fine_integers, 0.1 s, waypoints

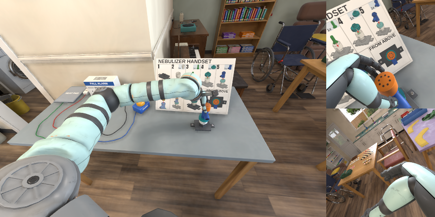R 385 -387 410, 93 27 -23, 21 -94 -28, 81, tips 13 -10 103, 18 89 104, 3 90 105. L 591 108 138, 8 -39 -92, -96 -26 3, 52, tips 12 -7 104, 20 -72 106, 3 -70 105. Base. Head 30 36. Camera 134 43 533, 61 40 -68, 50 -86 -6
38469,-38678,41000,-22204,23,-16878,8060,1259,-1033,10330,1784,8898,10428,338,8962,10528,59073,10799,13771,22596,-17145,4420,5166,1212,-706,10412,2015,-7241,10574,264,-7024,10505,0,0,0,5260,6365

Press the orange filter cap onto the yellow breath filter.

38498,-38660,40970,-22208,11,-16885,8060,1258,-1031,10331,1784,8896,10429,337,8960,10529,59090,10780,13813,22667,-17100,4404,6305,1296,-139,10399,1877,-7812,10483,272,-7698,10510,-3,-41,-8,5136,6361
